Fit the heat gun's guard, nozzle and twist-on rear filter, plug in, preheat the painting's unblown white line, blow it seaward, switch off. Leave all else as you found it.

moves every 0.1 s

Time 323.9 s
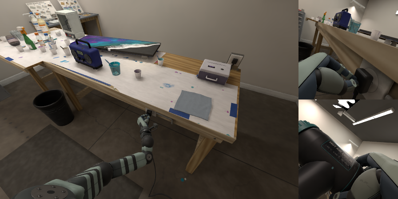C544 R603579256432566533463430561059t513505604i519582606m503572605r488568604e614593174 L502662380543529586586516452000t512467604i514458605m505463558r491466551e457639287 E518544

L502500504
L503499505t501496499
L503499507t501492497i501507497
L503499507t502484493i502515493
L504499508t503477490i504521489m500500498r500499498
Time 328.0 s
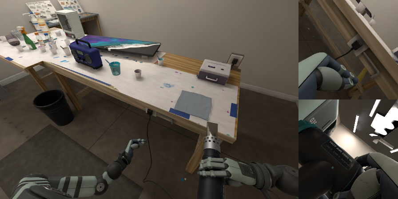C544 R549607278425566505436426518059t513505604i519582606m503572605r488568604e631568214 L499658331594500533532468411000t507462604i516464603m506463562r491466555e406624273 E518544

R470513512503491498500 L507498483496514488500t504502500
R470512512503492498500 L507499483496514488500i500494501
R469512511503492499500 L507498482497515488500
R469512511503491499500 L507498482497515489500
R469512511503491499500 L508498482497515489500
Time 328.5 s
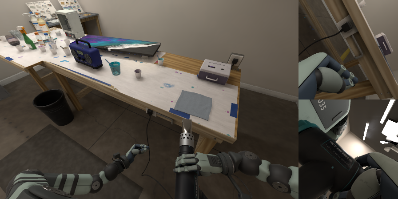C544 R534615284426567497432426503060t513505604i519582606m503572605r488568604e626564244 L503657322598481509500458409000t507462603i516464603m506463562r491466555e404621275 E518544

R470512512503492498500 L508498482497515488500t503502502i501494502
R470512512503492498500 L509498482497514488500
R470512511503491499500 L509498482496514488500t503502501
R471513511503491499500 L509498482496515488500i500494501
R471513511503492498500 L509498482497515488500i500494501
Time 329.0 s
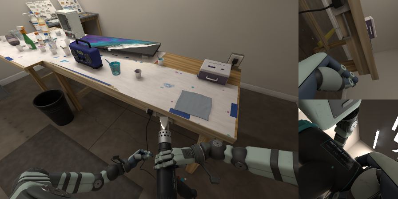C544 R518623290428569489432428488060t514505604i519582606m503572605r488568604e614569266 L508655312590460486468456416000t507462604i517463604m506463562r491466555e406623276 E518544

R472511511503493498500 L511497482497514489500i500494501e510510500
R475510509503493499500 L517492483498511492500
R480507507502494499500 L522488485499507495500
R489503503501497499500 L516490490500503497500
L507495495i501494501
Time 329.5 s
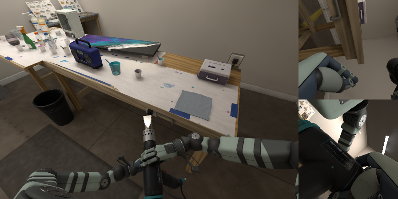C544 R506628295431570484433429477060t514505604i519582606m503571605r488568604e602573277 L516651304581447474449459425000t507462604i517463604m506463562r491466555e411627277 E518544

L501499498500500500500i501494501
R502498499501500499500 L500499499i501494501
hold
hold
hold
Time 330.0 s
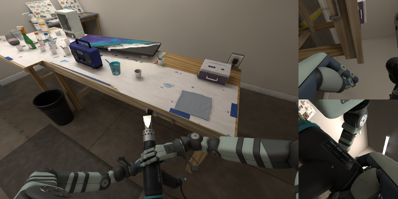C544 R507629295431571484433429477060t514505604i519582606m503571605r488568604e602573277 L516651304581447474448459425000t507462604i517463604m506463562r491466555e411627277 E518544

hold
R502496498 L501499499
R503496498
hold
L501500499t502503501i500494501
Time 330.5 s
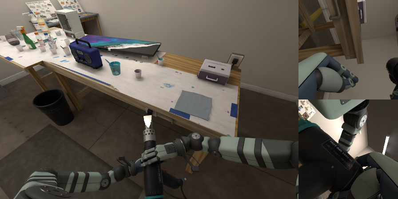C544 R507628295431571484433429477060t514505604i519582606m503571605r488568604e602573277 L516651304581447474449459425000t507462604i517463604m506463562r491466555e411627277 E518544

hold
hold
Lt502502501
Li501494501
Li501494501
hold
hold
Li500494501
Li500494501
hold
Li500495501
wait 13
Li501495501
Lt515501500i500482504m499500507r500501502
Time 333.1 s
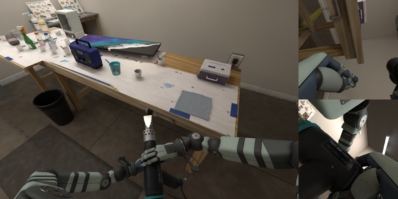C544 R507628295431571484433429477060t514505604i519582606m503571605r488568604e602573277 L516651304581447474449459425000t507463604i517462604m506463562r491466555e411627277 E518544

Lt533486492i502456503m498489529r500500516
Lt541474480i507432490m497451543r497475542
Lt531462467i508432473m499414520r495431537
Lt510462464i506456473m500423498r494415511
Li502480483r496434485
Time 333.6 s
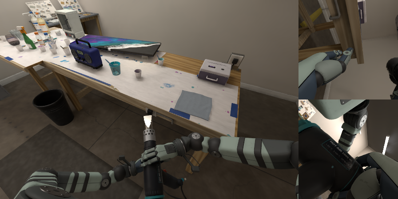C544 R507628295431571484433429477060t514505604i519582606m503571605r488568604e602573277 L516651304581447474449459425028t551423571i524383586m503382596r486395596e411627277 E518544

Lt497486486i500492492
Lt498497498i495508508m500505504r500494494
Lt499510507i491534523m499540515r501518511
Lt492524512i491562524m500576498r504562514
Lt481535507i495563514m502575472r506582484
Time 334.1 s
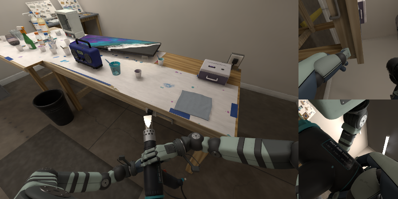C544 R507628295431571484433429477060t514505604i519582606m503571605r488568604e602573277 L516651304581447474449459425000t545424571i516411604m502417605r486403597e411627277 E518544

Lt474538497i499547501m503546458r505564462
Lt480526494i500522497r503528462
Lt489515497i500509498
Lt495505498m500501496r501501494
R501497498 Li500503499r500500495
